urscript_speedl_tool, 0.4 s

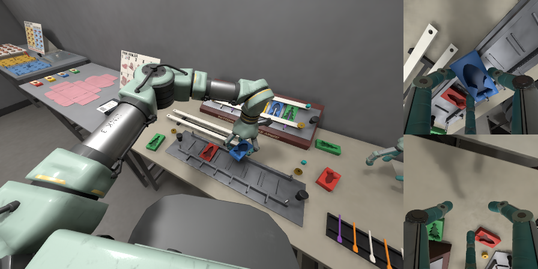R 685 447 258, 0 100 0, -74 -1 -67, 75, tips 0 -46 147, 39 23 146, -39 23 146. L 158 446 350, 0 100 0, 67 0 -74, 64, tips 0 44 147, 33 -20 146, -32 -20 145. Base. Camera 541, 0 73 68, 100 0 0

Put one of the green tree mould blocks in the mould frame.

speedl(in_tool([-0.001, 0.000, 0.000, 0.00, 0.00, 0.00]), a=5) # right
rq_move(119) # right
set_thumb([0.000, 0.000, 0.000]) # right
set_index([0.000, 0.000, 0.000]) # right
set_middle([0.000, 0.000, 0.000]) # right
speedl(in_tool([0.000, -0.001, 0.000, 0.00, 0.00, 0.00]), a=5) # left
rq_move(167) # left
set_thumb([0.000, 0.000, 0.000]) # left
set_index([0.000, 0.000, 0.000]) # left
set_middle([0.000, 0.000, 0.000]) # left
set_base([-0.052, -0.120, 0.503])
